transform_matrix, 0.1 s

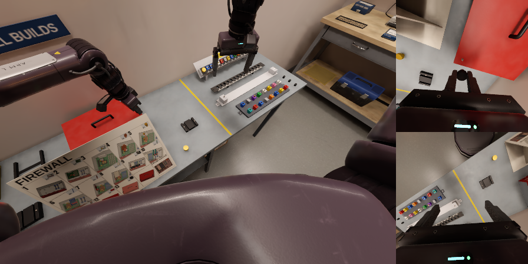R 536 -201 340, 0 0 -100, 0 100 0, 110. L 561 202 163, 13 -9 -99, 73 69 3, 23. Base. Camera 122 -10 665, 48 -8 -87, -17 -99 0
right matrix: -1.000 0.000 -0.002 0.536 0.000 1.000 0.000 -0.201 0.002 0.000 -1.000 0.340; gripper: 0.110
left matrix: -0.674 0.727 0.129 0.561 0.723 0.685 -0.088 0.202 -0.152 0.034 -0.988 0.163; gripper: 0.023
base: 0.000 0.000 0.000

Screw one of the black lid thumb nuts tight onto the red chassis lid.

right matrix: -1.000 0.000 -0.003 0.536 0.000 1.000 0.000 -0.202 0.003 0.000 -1.000 0.340
left matrix: -0.785 0.604 0.138 0.555 0.596 0.797 -0.100 0.211 -0.170 0.003 -0.985 0.148; gripper: 0.013
